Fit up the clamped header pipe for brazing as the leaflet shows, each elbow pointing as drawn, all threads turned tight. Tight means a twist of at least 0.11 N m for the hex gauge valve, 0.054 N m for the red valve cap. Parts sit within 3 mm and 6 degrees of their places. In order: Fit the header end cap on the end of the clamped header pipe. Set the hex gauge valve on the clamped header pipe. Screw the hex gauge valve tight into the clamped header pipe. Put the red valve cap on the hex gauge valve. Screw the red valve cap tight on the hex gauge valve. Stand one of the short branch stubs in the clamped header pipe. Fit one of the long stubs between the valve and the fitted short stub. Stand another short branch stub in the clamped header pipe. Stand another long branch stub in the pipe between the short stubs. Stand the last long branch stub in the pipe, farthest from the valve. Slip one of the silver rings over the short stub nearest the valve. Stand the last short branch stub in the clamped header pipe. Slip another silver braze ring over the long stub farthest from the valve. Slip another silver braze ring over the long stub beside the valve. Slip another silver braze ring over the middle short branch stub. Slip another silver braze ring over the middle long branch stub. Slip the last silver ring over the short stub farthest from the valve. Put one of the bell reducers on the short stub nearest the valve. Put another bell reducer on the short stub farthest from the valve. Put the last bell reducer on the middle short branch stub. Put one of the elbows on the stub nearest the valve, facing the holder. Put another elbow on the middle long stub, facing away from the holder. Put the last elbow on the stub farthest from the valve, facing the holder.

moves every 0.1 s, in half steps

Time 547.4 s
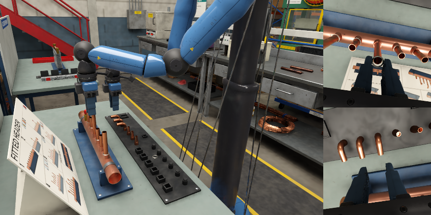C522 R447612509500600501547501412032e516563547 L435596458500600500547500412020e514544456

L501532501
L500550500
L500564500
L500568500
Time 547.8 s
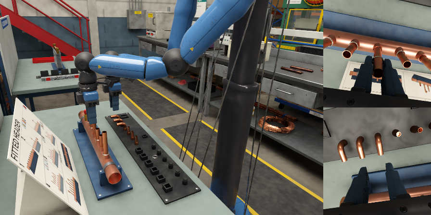C522 R447612509500600501547501412032e516563547 L435605458501600500547500412020e514544456

L500558500
L500542500
L501524501
hold
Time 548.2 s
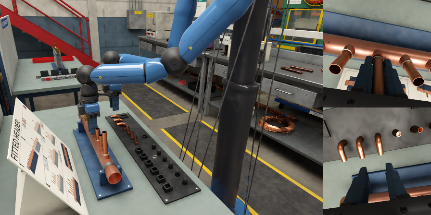C522 R447612508500600501547501412032e516563547 L435617458501600500547500412020e513543456

hold
L501500499
hold
hold
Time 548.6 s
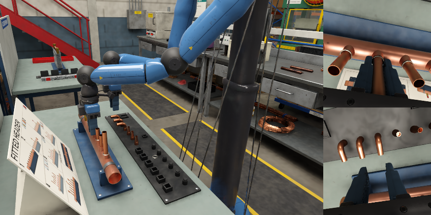C522 R447612508500600501547501412032e516563547 L435617458500600500547500412020e513543456

L500498500500500500512
hold
hold
hold
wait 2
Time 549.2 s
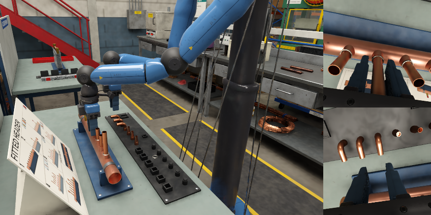C522 R447612509500600501547501412032e516563547 L435617458500600500547500412032e513543456

L501494501
L503480503
L515474508
L535478518
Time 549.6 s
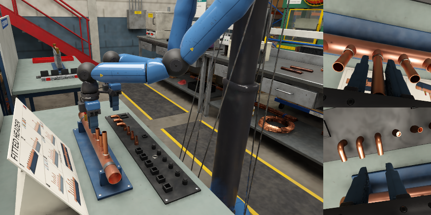C522 R447612508500600501547501412032e516563547 L435614459500600500547500412032e515545457

L559492521500498500500
L579508517500492500500
L591524509500486500500
L594534500500484500500
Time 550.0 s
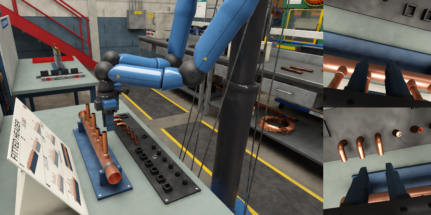C522 R447612509500600501547501412032e516563547 L452615462500600500552500415032e532555457

L592538493500484500500
L591538488500484500500
L590540483500482500500
L590540483500482500500
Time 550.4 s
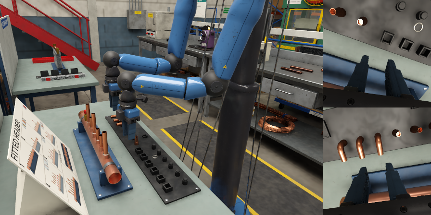C522 R447612508500600501547501412032e516563547 L473624460499600500563500422032e553562456

L588540482501484499500
L585542482500484500500
L577542483500486500500
L561542485500490500500
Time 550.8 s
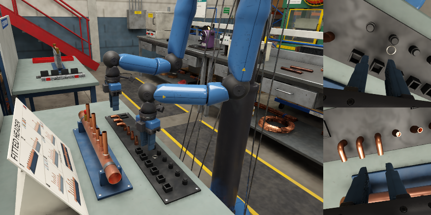C522 R447612508500600501547501412032e516563547 L491633456499600500572501430032e571564455

L541536491499492499500
L520528496
L507518498500498500500
hold
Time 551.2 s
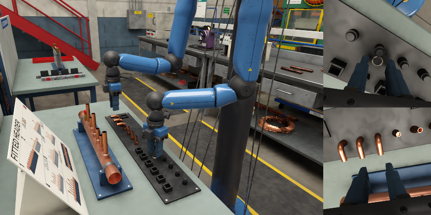C522 R447612509500600501547501412032e516563547 L497639455500600500575500433032e576564455

hold
hold
R512512495500500500503 L500506500500502500500
R526526489 L500512500
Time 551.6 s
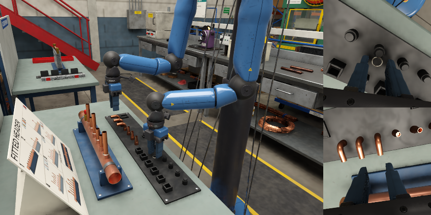C522 R448613508500600501547501411032e517563547 L497640455500600500574500433032e576564455

R544546480 L500514500
R558564474 L500510500
R561570471 L500506500
R554568476497500500500
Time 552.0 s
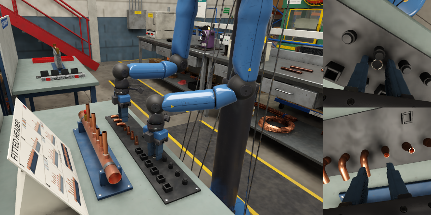C522 R459626503500600501547501412035e523564549 L497642455500600500574500433032e575564455

R535568485
R514562494
R503546497
R500530500
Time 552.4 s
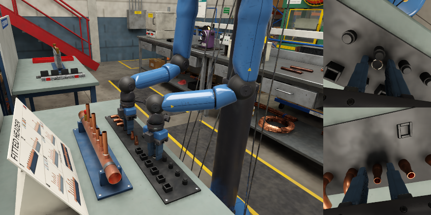C522 R464639501500600500547500411035e525564550 L497642455500600500574500433032e575564455

R500514500
hold
hold
R499500499500500500465 L500502500500500500468
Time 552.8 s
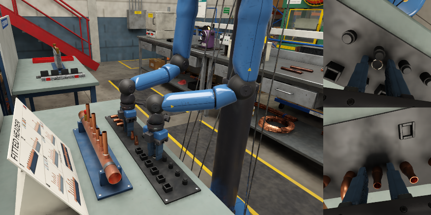C522 R464641501500600500547500412035e524564550 L497642455500600500574500433032e575564455

hold
hold
hold
hold
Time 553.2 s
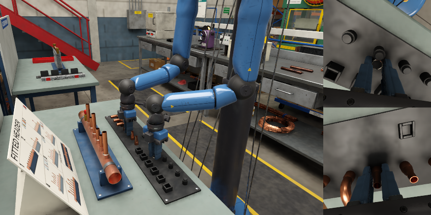C522 R464641501500600500547500411019e524564550 L497642455500600500574500433020e575564455

hold
R500496500 L500500500
R500482500 L499486501
R497464497 L496470499
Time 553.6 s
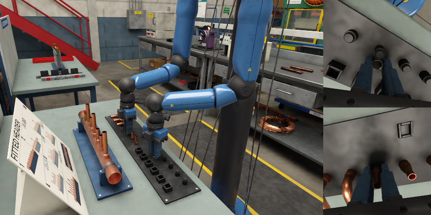C522 R464639501500600500547500411018e525564550 L497641455500600500574500433020e575564455

R482440484 L480452493500504500500
R466422469 L458438484500510500500
R449420458 L438434477500512500500
R439428448 L426438472500514500500
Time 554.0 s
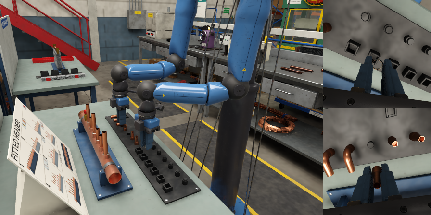C522 R455622493500600500547500411018e519563545 L487627451499600500569501428020e569564455

R433434443 L420442469499516499500
R433438443 L420444469499516499500
R433438443 L420444469500516500500
R434440441 L423444469500518500500
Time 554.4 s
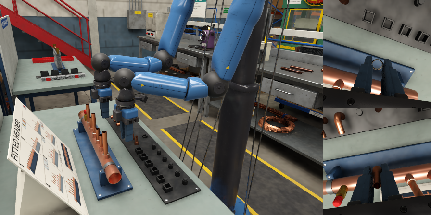C522 R440608480500600500547500411018e503557532 L469614444500600500559500419020e550562453

R440452447 L424444468500516500500
R451468456 L426448466500516500500
R467490471 L432460469500514500500
R482506484 L445474475500512500500
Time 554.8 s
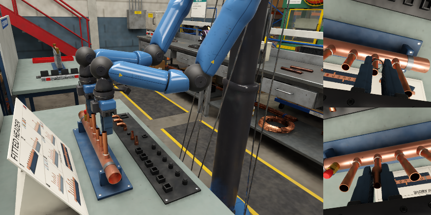C522 R431603472500600500547500411018e492550523 L454605437500600500550500414020e533555449

R494508495 L466492484499508501500
L484506491
R501498501 L494506498
R500498500500498500500
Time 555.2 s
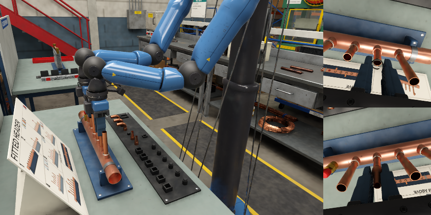C522 R430604471500600500547500412018e491549522 L449605435500600500547500412020e528553448

hold
R500500500
L500502500
L501506499
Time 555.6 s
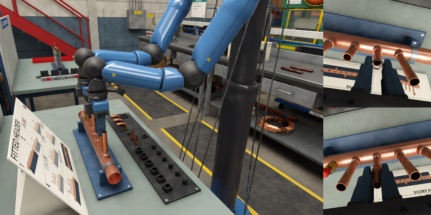C522 R430604471500600500547500412018e491549522 L449605435500600500547500412020e528553448

L501510499
L500516500
L500522500
L501536501
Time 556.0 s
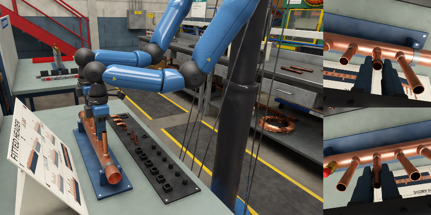C522 R430604471500600500547500412018e491549522 L449609435500600500547500412020e528553448

L500546500
L500540500
L500528500
L500514500
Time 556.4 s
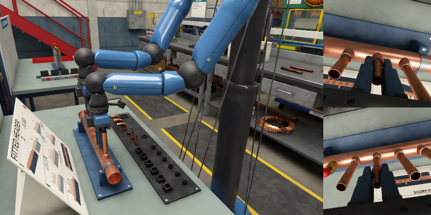C522 R430604471500600500547500412018e491549522 L449618435500600500547500412020e528553448

hold
hold
hold
hold
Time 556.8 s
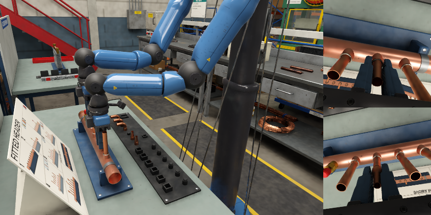C522 R430604471500600500547500412018e491549522 L449618435500600500547500412020e528553448

hold
hold
R501504501
R501508501
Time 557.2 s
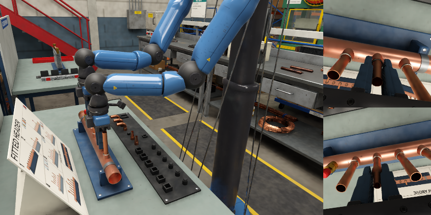C522 R430604471500600500547500412018e491549522 L449618435500600500547500412020e528553448

R501510501
R500510500
R500510500
R500508500
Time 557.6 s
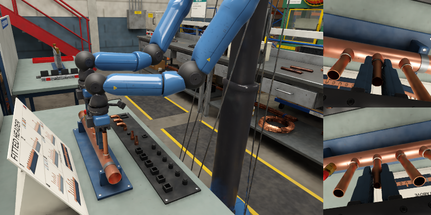C522 R430607471500600500547500412018e492549522 L449618435500600500547500412020e528553448

R501508499
R501508499
R500504500
hold
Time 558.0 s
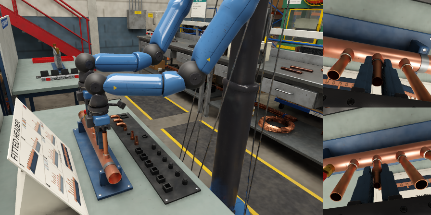C522 R430608471500600500547500412018e492549522 L449618435500600500547500412020e528553448

R501500501
hold
hold
hold
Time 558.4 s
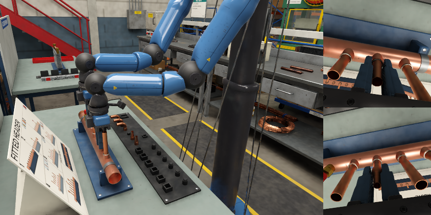C522 R430608471500600500547500412018e492549522 L449618435500600500547500412020e528553448

hold
R501500501
hold
hold
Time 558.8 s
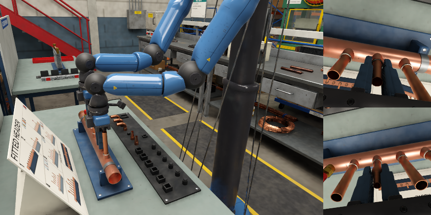C522 R430608471500600500547500412018e492549522 L449618435500600500547500412020e528553448

hold
hold
hold
hold
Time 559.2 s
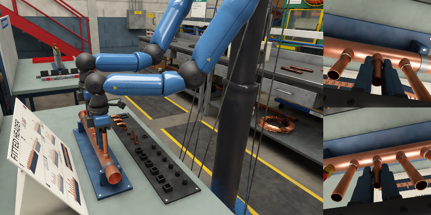C522 R430608471500600500547500412018e492549522 L449618435500600500547500412020e528553448

R500500500500500500516 L500500500500502500512
hold
hold
hold
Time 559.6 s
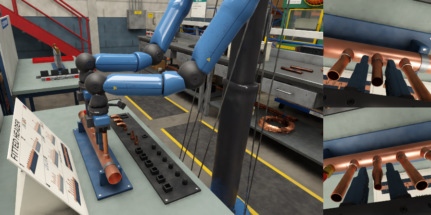C522 R430608471500600500547500412034e492549522 L449618434500600500546500411032e528553448

hold
hold
R501500501 L501498501
R512508505 L506488502
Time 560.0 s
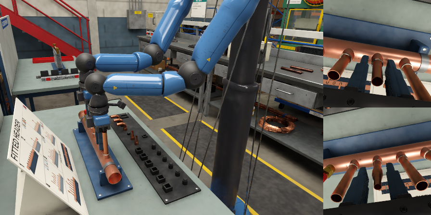C522 R430609472500600500547500412034e492549523 L449617435500600500546500411032e528553448

R526516513 L513480506
R547530523 L538480518
R564542530 L567484524
R577548534 L590490513
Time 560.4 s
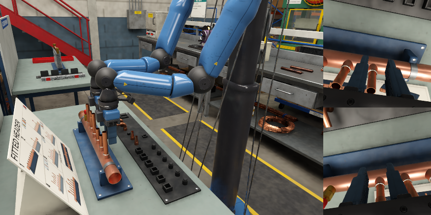C522 R439615476500600500547500412034e500555528 L457614438500600500546500411032e537557450

R579550535 L603494495501498499500
R579552535 L605496481
R577552534 L602496470
R574552534 L599498465
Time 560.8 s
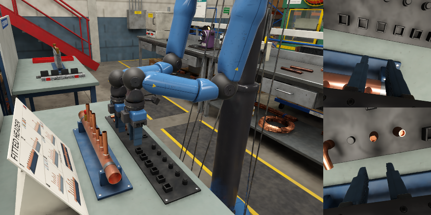C522 R459628485500600500547500412034e515562539 L483612433500600500547500412032e557563452

R568552531500502500500 L596498462
R552550525 L584498465
R537546519 L572498470
R518536510 L548498479
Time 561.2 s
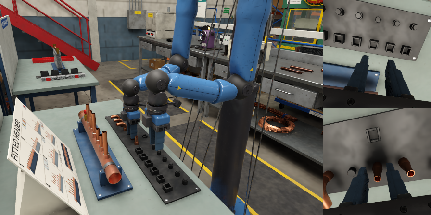C522 R470639490500600500547500412034e523564547 L500612426500600501547501412032e573564455

R504524501 L528500487
R499512499 L512500492
hold
hold
